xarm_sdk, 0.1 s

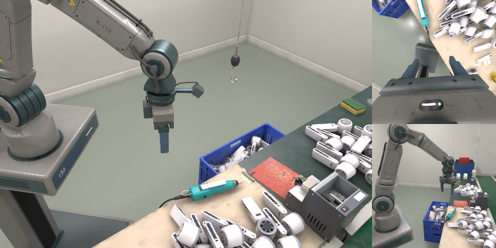R 491 -39 1090, -1 0 -100, 30 -95 -1, 78. Camera 635 -593 1593, -12 77 -63, 99 16 1
arm.set_servo_cartesian([490.6, -39.4, 1090.0, -179.7, 0.3, 17.7])
arm.set_gripper_position(603)

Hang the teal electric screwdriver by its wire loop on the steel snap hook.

arm.set_servo_cartesian([515.2, -16.2, 1041.9, -179.8, -0.1, 20.7])
arm.set_gripper_position(572)
